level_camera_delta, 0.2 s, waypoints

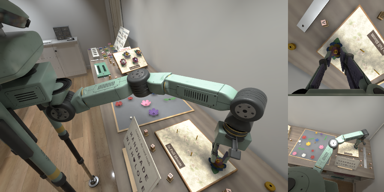R 259 472 265, 0 100 0, -92 0 40, 25. Base. Camera 1406, -2 58 81, 100 4 0

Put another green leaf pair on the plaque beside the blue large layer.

R487484532500494500515 B500500500
